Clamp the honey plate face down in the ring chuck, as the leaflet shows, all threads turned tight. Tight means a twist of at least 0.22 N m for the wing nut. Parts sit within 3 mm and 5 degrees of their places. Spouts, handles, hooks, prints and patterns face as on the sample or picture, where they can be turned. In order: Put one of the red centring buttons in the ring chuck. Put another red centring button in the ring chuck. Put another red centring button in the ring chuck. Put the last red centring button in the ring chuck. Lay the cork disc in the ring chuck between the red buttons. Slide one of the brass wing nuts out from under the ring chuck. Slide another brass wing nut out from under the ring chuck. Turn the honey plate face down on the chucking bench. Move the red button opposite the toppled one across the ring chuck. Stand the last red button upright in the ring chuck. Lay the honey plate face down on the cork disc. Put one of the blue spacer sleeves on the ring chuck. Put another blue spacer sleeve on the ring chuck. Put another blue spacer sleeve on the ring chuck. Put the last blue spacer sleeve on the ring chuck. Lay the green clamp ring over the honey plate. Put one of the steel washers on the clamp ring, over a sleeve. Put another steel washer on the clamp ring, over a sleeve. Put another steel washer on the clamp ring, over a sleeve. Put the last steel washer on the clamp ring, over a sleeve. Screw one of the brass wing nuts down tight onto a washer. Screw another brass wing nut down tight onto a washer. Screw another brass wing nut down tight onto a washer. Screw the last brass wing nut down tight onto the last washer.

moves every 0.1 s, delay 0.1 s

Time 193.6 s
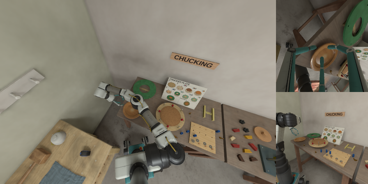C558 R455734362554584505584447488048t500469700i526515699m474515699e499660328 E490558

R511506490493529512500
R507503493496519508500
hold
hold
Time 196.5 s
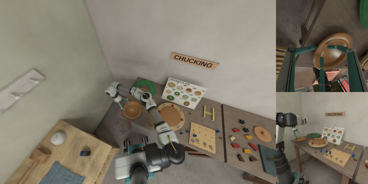C558 R464747355541590483583456466048t500470700i526515699m474515699e517665336 E490558

R498503499t500499500i490494500m510494500
R496502500i490494500m510494500
R496502500t500503499i499498499m501498499
R496502501t500518496i488492494m513491494
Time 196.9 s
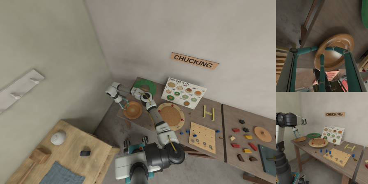C558 R464748355541590483583456466030t500473700i515510700m484510700e517666336 E490558

R497502500t500529491i476484487m525484487
Rt500532488i467478483m533478482
Ri474479485m525479485
Rt500531488i478479488m525479486
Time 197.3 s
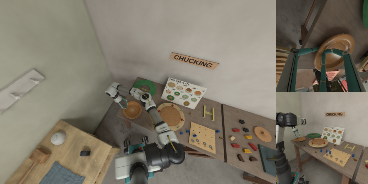C558 R464749355541590483583456466015t500481699i504510695m495510696e516666336 E490558

Ri479479488
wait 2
R502491498503501505500
R506481497505501511500i480478488
R511469495507501517500
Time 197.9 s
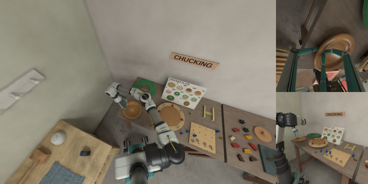C558 R464748355541590483583456466014t500481699i503510695m496509696e516666336 E490558

R515461493509500520500
R519458491509500522500
R521458489509500523500
R525460488509500523500i477479487
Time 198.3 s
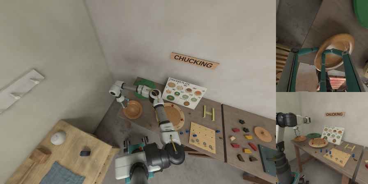C558 R467739354523597491589476462014t500481699i503510695m496509696e537660341 E490558

R527462487509500523500
R529464486509500522500
R530466485509500522500
R531469484509500522500
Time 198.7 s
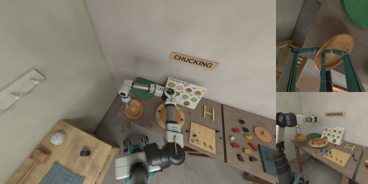C558 R473727352498600501592503461014t500481698i503510696m495509696e563656341 E490558

R533472484509500523500
R535474483509500523500
R537476482509500523500
R538479481509500522500
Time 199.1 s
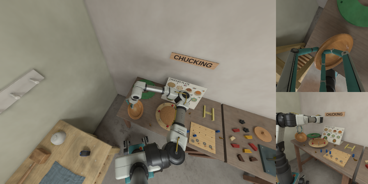C558 R481718348473596512588529463013t500481698i503510696m496509696e589657333 E490558

R539482482510500522500
R540485481510500522500
R539487482509500522500
R535491483508499519500
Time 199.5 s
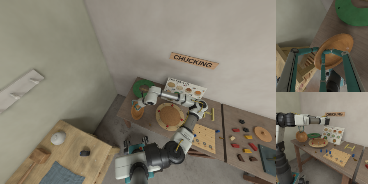C558 R491711344451584522578554467013t500481698i503509696m496509696e614660315 E490558

R529494486506499516500
R519497491504500510500
R509499496502500505500
hold
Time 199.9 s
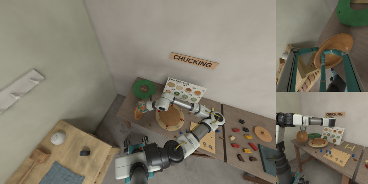C558 R500707340436571527566570472013t500481698i503509696m496509696e630661293 E490558

hold
hold
R499501499
R499500499500500500500
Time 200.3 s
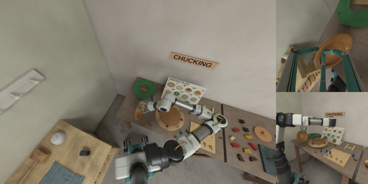C558 R501707340434570528565571473013t500481698i503509696m496509696e631661291 E490558

R501492498501500503500
R503482498503500507500
R506469497505500512500
R509459497506500515500i477478485
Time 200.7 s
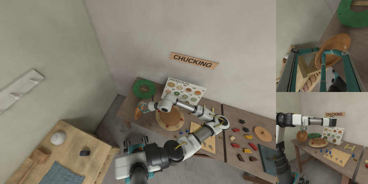C558 R501704339432567529562574474013t500483698i503510696m496510696e633660288 E490558

R514453500506500516500
R520451503506500515500t500526490
R526451507506500514500
R533454509506500512500
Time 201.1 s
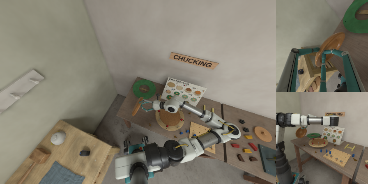C558 R505689340422553532549585479012t500485697i503511696m496510696e638656274 E490558

R540460507505500511500e511484439
R547469503504500509500
R552478497504500509500
R556485492504500508500
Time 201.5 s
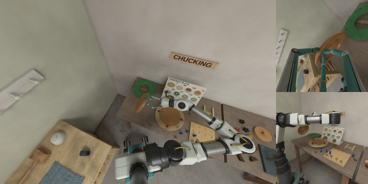C558 R518677342417543535540590483012t500484697i503511696m496510696e642650257 E490558

R557492488503500507500
R557496486503500506500
R557498485503500506500e493511444
R558499484503500505500
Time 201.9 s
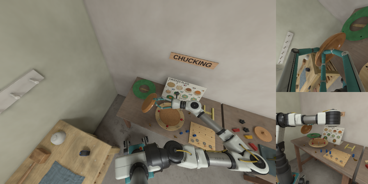C558 R536675339414536536534593486012t500484697i503511696m496510696e642649236 E490558

R558499484503500505500
R558500484502500505500
R557503484502500506500
R556506484503500507500
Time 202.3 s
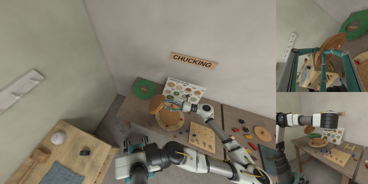C558 R555675335412531537528595488012t500484697i503511696m496510696e639652222 E490558

R554511483504500508500
R551516483504500509500
R547522483504500510500
R542526484505500511500
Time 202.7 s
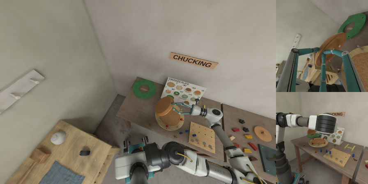C558 R572678330410522538520598492012t500484697i503511696m495510696e636656213 E490558

R538530485505500512500i478478486
R534533485505500512500e498523499
R529530487505499511500e500522504
R522525489504500509500
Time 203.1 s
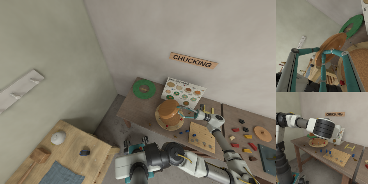C558 R584687326408508539508600497012t500484697i503511696m495510696e634661210 E490558

R513515493
R506507497501500503500
hold
R499499499
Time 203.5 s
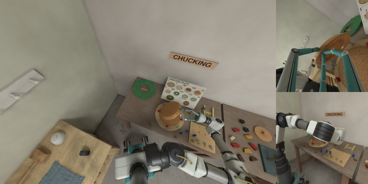C558 R589692324408502539502600499013t500484697i502511696m495510696e634665210 E490558

hold
hold
R498498499501500501500
hold
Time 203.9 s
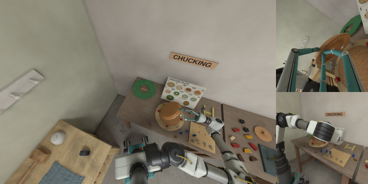C558 R589692323408502539502600499013t500484697i502511696m495510696e634665210 E490558

hold
R499498500
hold
hold
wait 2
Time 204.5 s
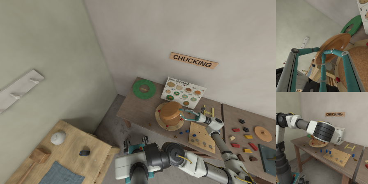C558 R589692324408501539501600500013t500484697i502511696m495510696e634665210 E490558

R498498500
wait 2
R501506500503496503500
R504515500505493505500
R507524501508489508500
R509527502508487508500
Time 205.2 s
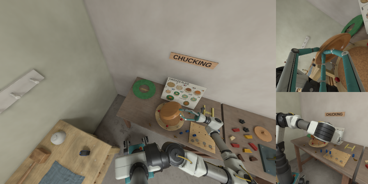C558 R589693324407499536499600502013t500484697i502511696m495510696e635667213 E490558

R508524501508489507500
R506519500506492505500
R502514499
R500510498
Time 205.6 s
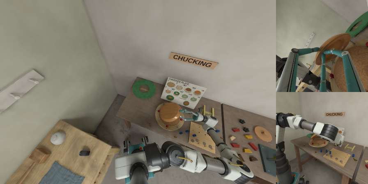C558 R592701323404489524491599509013t500484697i502511696m495510696e638670225 E490558

R499506498
hold
hold
Rt500527490
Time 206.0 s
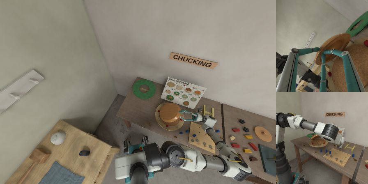C558 R592704323403488523490599510013t500484697i502511696m495510696e639670228 E490558

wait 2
R498498499500500500500t500514496i489489494m513489494
Rt500500499i499500500m500500501
Rt500499500i501501500m499500500
R499499499t500498500i501501500m498501500
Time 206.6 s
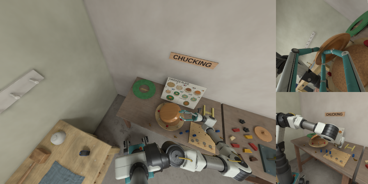C558 R592704323403488523490599510014t500483698i503511696m495510697e639670228 E490558

Rt500498500i501501499
Rt500497500i502501500m498501500
Rt500490501i515504502m487504501
Rt500484502i525507503m477507502
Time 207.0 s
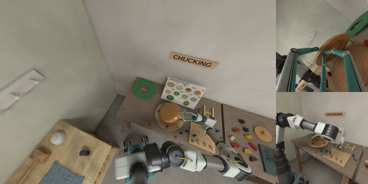C558 R592704323403488523490599510019t500481697i505513696m493512697e639670229 E490558

Rt500480502i533511503m469510502
Rt500485501i532509501
Rt500493500i525505499m484504500
Rt500499500i516501499m492501500
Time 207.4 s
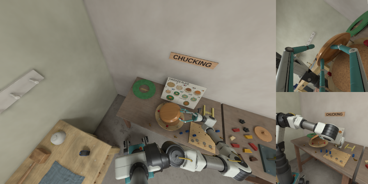C558 R592704323403488523490599510072t500460700i537524699m463522699e639670229 E490558

R499498498498502498500i507498500
R500498496495507495500i500496501m499499500
R501498494491511491500i495495501m502498500
R502497492489514488500i492494501m503498501
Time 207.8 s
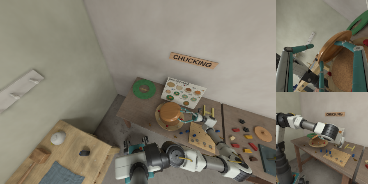C558 R592704323404490524492599508087t500459700i551527699m456523699e638670226 E490558

R502498494489512484500i490493500m505497500
R501499496490508480500i490494500m505497500
R500500498490504478500i491495500m505498500
R499502500490502476500i493496500m505498500
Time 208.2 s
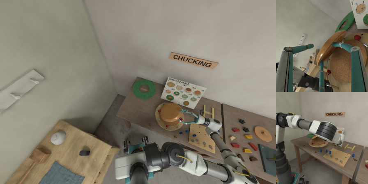C558 R593706322407508537508600497076t500459700i541522700m460522699e636665215 E490558

R499502500490500476500i495496499
R498503500490500475500i496497499m503498500
R498503500490500475500m503498500e501474503
R498504501490500475500i498499500
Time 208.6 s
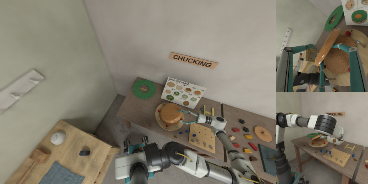C558 R594709322414536535533593486069t500459700i535519699m464521700e635655212 E490558

R499509500491500477500i499500500
R503518498492500480500
R506524497494500484500i501501500
R508526496495500488500m500499500
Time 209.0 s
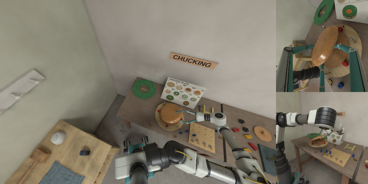C558 R595714322426560530555580477067t500459700i534519699m466520700e635648213 E490558

R506521496497500492500
R504513497498500495500i501500500m499499499
Ri501500500
Ri502500500
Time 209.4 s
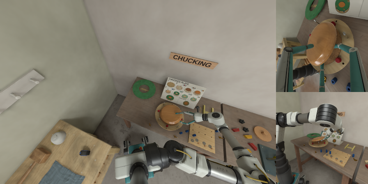C558 R598722321433569528563573474068t500459700i535520699m466520700e636645215 E490558

Rm499499500
hold
hold
Rm499499500
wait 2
R497500498500502500500
R495502496500503500500m499500501
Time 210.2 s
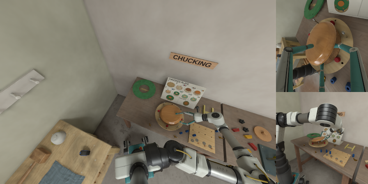C558 R598723321433569527564572473070t500459700i536521699m464520699e636645215 E490558

R493503494500504500500i500499501
R492503493500504500500
R494502495
R496501497500502500500i500499500
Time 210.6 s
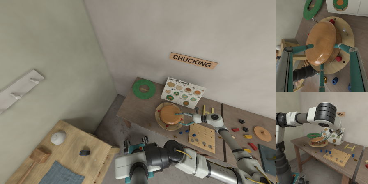C558 R596724319434569530563572471071t500459700i536521700m463521700e635644212 E490558

Rm501499500
Rm501499499
hold
hold
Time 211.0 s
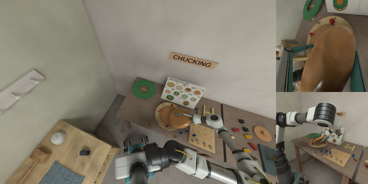C558 R596724319435569531562572470071t500459700i537521700m464520700e634644211 E490558

Ri499500499
hold
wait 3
R497496500501500502500
R496493501503500506500
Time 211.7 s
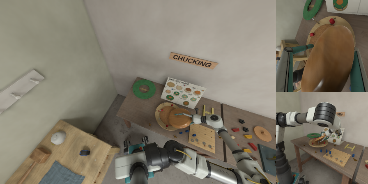C558 R596724319435569531562572470070t500459700i536520699m464520699e634644211 E490558

R495491501504500509500
R495490502505500510500
R495491502505500510500m500501501
R495491502505500509500
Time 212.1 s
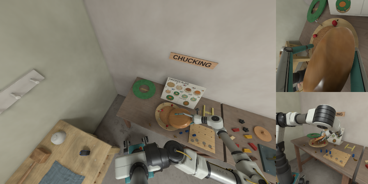C558 R595722319429562533556578473070t500459700i536520699m464520699e634647210 E490558

R496493501504500507500
R497496500502500504500
R498497500i500500501
Rt500503500
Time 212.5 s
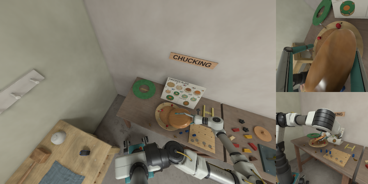C558 R593719320424554536549584477070t500459700i536521699m464521700e634651209 E490558

Rt500505500m500499499
Rt500505500
Rt500505500
Rt500505500
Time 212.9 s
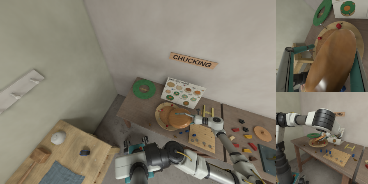C558 R593719320424554536549584477067t500463700i536521700m464521699e634651209 E490558

Rt500505500
Rt500505500
Rt500506500
Rt500506500
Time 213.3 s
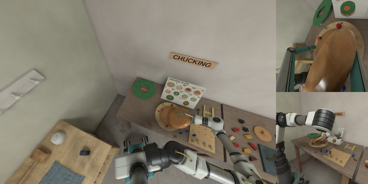C558 R593719320424554536549584477063t500469700i536521700m464521699e634651209 E490558

Rt500506500
Rt500506500
Rt500506500
Rt500506500
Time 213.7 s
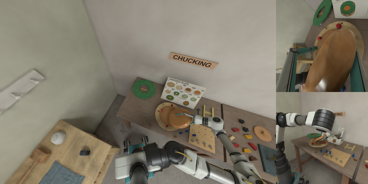C558 R593719320424554536549584477058t500477700i536521700m464521699e634651209 E490558

Rt500506500
Rt500505500
Rt500505500
Rt500505500
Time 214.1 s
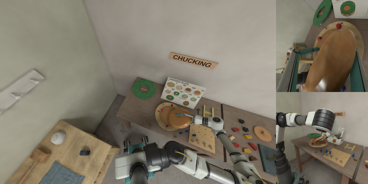C558 R593719320424554536549584477053t500484700i536521700m464521699e634651209 E490558

Rt500505500
Rt500505500
Rt500505500
Rt500502499i498499499m502499500
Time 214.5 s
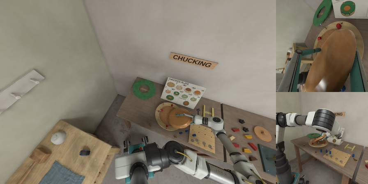C558 R593719320424554536549584477049t500491700i536521700m464521699e634651209 E490558

Rt500509496i487492497m512493498
Rt500516492i476486494m523487495
Rt500522490i474485493m527485493
Rt500523489i486491496m515491496
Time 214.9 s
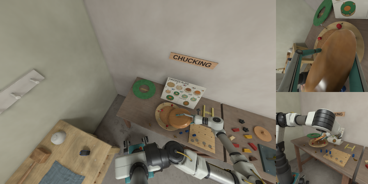C558 R593719320424553536548585477022t500493698i519512696m480512696e634651209 E490558

Rt500530488i494492499m506493499
Rt500527490i500491500m499492500
Rt500525491i500489500m499490500
Ri501487499m499488499
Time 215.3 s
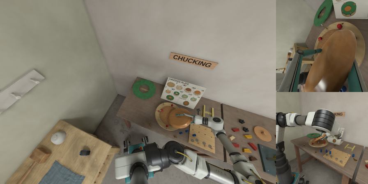C558 R593718320423553537547585477013t500495699i513511695m487510695e634652209 E490558

Ri501486499m498487499
Rt500526489i502485499
R499499500i503485499m497487499
R499492500t500527488i504485498m496487498
R498483500500500499500m495486499
R498472500
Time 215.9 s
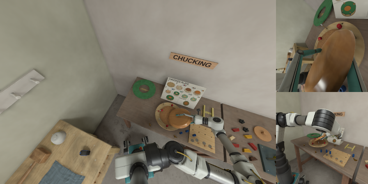C558 R593718320423553536548585477013t500494700i514510696m486509696e634651209 E490558

R497462500
R493452501
R487448503
R470455509500499500500e501494504
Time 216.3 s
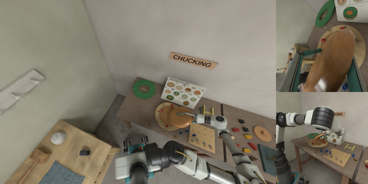C558 R593709320424553537548584477014t500494699i514510696m486510696e633648207 E490558

R453467514
R438482519
R431492522500499500500t500528487i504485498
R428498522500498501500
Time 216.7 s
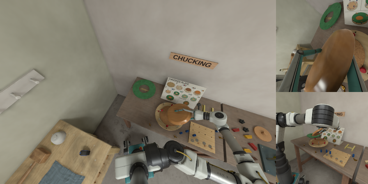C558 R581697324424554536549584477014t500494699i514510696m486510696e633646208 E490558

R427501522
R427502522500498500500
R426502522
R426501522500498500500
